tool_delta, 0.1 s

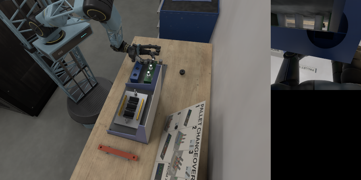R 30 754 749, 86 16 -48, 48 4 88, 8, tips 0 -18 175, 30 94 176, 0 13 176, -30 97 175. Camera 849, -9 83 55, 99 11 0

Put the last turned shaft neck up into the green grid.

R501499501500500500501t500499500i500499500m500501500r500502499
